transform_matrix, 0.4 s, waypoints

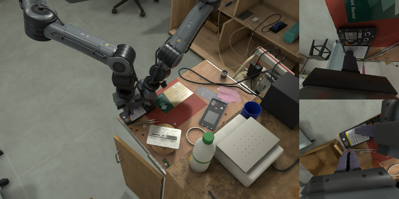R 552 10 833, 1 0 -100, -14 99 0, 11. L 490 50 775, 5 -56 -83, 100 9 0, 0. Camera 1135 -69 1696, -57 17 -80, 29 96 -1
right matrix: -0.991 -0.137 0.011 0.552 -0.137 0.991 -0.003 0.010 -0.011 -0.004 -1.000 0.833; gripper: 0.011
left matrix: -0.070 0.996 0.052 0.490 0.823 0.087 -0.561 0.050 -0.563 0.004 -0.826 0.775; gripper: 0.000

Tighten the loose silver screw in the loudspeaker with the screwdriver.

right matrix: -0.999 -0.049 0.009 0.551 -0.049 0.999 0.000 0.009 -0.009 0.000 -1.000 0.833; gripper: 0.000
left matrix: -0.071 0.996 0.051 0.488 0.824 0.087 -0.559 0.050 -0.562 0.002 -0.827 0.773; gripper: 0.003
